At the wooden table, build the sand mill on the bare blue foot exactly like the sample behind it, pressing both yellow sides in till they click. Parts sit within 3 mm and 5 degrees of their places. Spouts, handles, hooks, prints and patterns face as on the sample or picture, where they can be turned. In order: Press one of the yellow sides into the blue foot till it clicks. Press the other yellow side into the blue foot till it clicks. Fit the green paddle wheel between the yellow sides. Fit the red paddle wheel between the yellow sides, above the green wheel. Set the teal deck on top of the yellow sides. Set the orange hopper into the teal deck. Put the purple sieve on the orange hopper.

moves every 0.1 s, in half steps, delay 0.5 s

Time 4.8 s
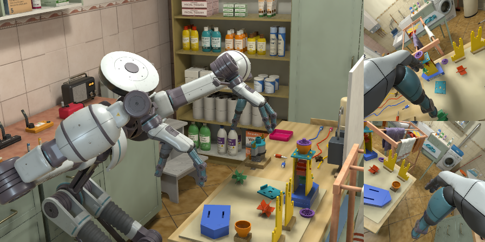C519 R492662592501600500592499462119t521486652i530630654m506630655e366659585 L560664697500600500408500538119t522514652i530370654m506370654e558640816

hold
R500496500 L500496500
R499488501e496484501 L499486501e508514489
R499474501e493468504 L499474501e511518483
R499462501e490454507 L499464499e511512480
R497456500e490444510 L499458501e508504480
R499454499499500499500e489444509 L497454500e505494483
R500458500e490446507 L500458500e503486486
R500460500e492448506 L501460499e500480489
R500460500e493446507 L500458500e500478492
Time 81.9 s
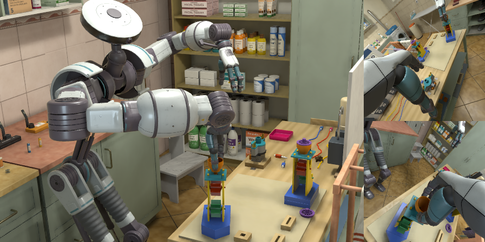C519 R522672638501600501512499599046t521523653i530590655m505588654e415612583 L546649794500600500461500592119t522514652i530370654m506370654e478621911

hold
hold
hold
Rt501507499i499495499m500498499
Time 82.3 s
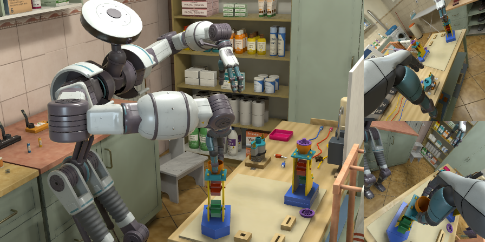C519 R522674638501600501512499599046t521523653i530590655m505588654e416613583 L546649794500600500461500592119t522514652i530370654m506370654e478621911

Rt500501500i500499500m500499500
R500498500t500499500i500501500m500501500
hold
R500496500t500499500i500501500m500501500
R500494500i500501500m500502500
R500484500t500495500i500505500m500505500
R500474500t500493500i500509500m500510500e499484501
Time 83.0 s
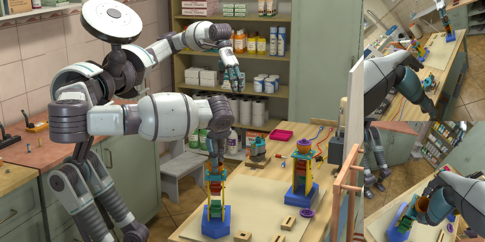C519 R521675638501600501512499599048t521521653i530591655m505588654e416614583 L546649794500600500461500592119t522514652i530370654m506370654e478621911

R501460499500502500500t500495500i500507499m500509500
R506452500500504500500t500499500
R517458503500510500500t500501500
R533472504500516500500
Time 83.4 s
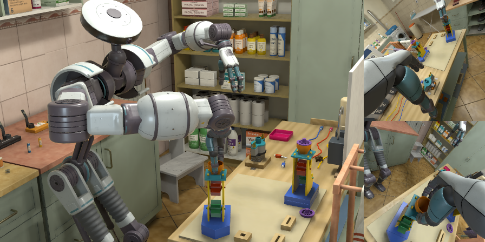C519 R521673638501600501512499599053t521519653i530593655m505591654e416613583 L546649794500600500461500592119t522514652i530370654m506370654e478621911

R554494505500522500500t500501500e531488508
R574512508500528500500e545488511
R586532509500534500500e552492512
R593542510500538500500e552496512
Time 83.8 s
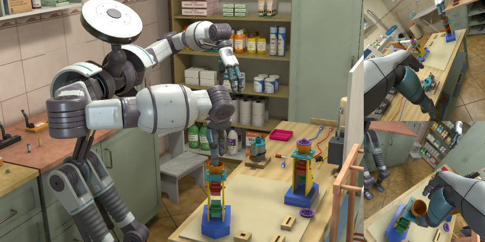C519 R523665638501600501515499599064t521515653i530600654m505600654e416610583 L546649794500600500461500592119t522514652i530370654m506370654e478621911

R595550509499538499500e555502515
R592554509500538497500e557502516
R589554509500540497500
R589556509500540497500
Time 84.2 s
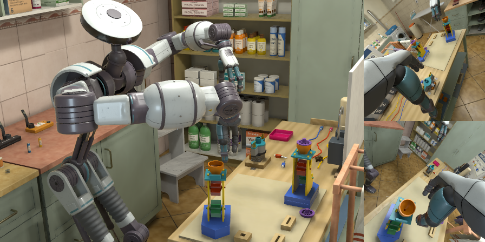C519 R536666639500600501534499594064t521516653i530600654m505600654e424608585 L546649794500600500460500592119t522514652i530370654m506370654e478622911

R588560508499540499500
R588562508499538499500e563496528
R586562509499538496500e568490533
R586564509499540496500
